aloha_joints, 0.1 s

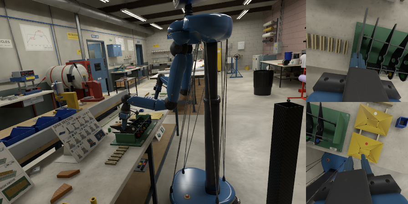R joints 31 -2 120 17 -106 -50, 423 -350 1003, 31 15 -94, 43 -90 0, 26. L joints 4 6 98 0 -92 -4, 519 248 925, 21 1 -98, 1 -100 -1, 4. Torso joints 796. Base. Camera -81 1411 1434, 28 -93 -25, -96 -27 -9
[0.078, 0.109, 1.704, 0.008, -1.604, -0.072, 0.04, 0.546, -0.037, 2.098, 0.300, -1.854, -0.876, 0.28, 0.796, 0.000, 0.000, 0.000]

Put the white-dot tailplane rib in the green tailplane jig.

[-0.056, 0.105, 1.717, -0.014, -1.613, 0.057, 0.00, 0.546, -0.037, 2.097, 0.301, -1.854, -0.876, 0.28, 0.796, 0.000, 0.000, 0.000]
